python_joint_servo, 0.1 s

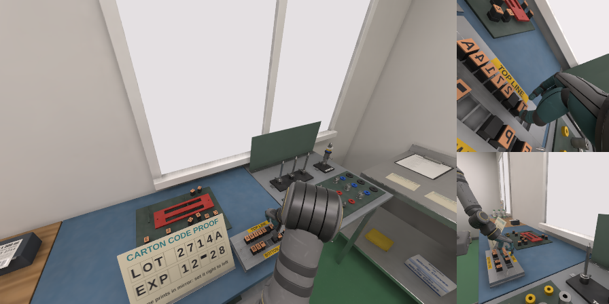R joints 53 23 1 125 85 23 -134, 368 -274 65, 0 -15 -99, 100 0 0, 15, tips 13 20 104, 13 58 105, 6 37 53. Torso joints 586. Base. Head -26 31. Camera 20 118 742, 77 -38 -52, -45 -90 0
arm.servo_j([0.927, 0.395, 0.022, 2.179, 1.491, 0.408, -2.336])
arm.gripper.move(0.015)
arm.move_thumb(0.013, 0.020, 0.104)
arm.move_index(0.013, 0.058, 0.105)
arm.move_middle(0.006, 0.037, 0.053)
torso.move(0.586)
base.move(0.000, 0.000, 0.000)
head.move(-0.461, 0.546)

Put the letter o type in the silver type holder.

arm.servo_j([0.729, 0.309, -0.067, 2.122, 1.056, 0.417, -1.702])
arm.gripper.move(0.016)
arm.move_thumb(0.013, 0.019, 0.104)
arm.move_index(0.013, 0.060, 0.105)
arm.move_middle(0.006, 0.037, 0.058)
